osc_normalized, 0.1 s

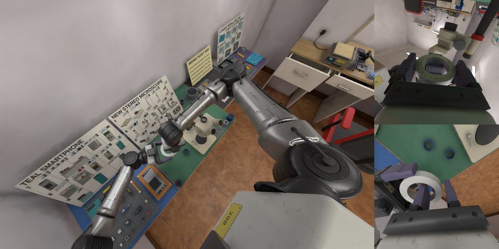R 377 -143 218, 0 0 -100, -48 -88 0, 34. L 397 -108 199, -47 -88 -5, 88 -48 0, 82. Base. Camera 203 -47 832, 31 -34 -89, -74 -68 0

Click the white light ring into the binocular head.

[-0.001, 0.000, 0.035, 0.000, 0.000, 0.000, 0.28, 0.000, 0.000, 0.000, 0.000, 0.000, 0.000, -0.49, 0.000, 0.000, 0.000]
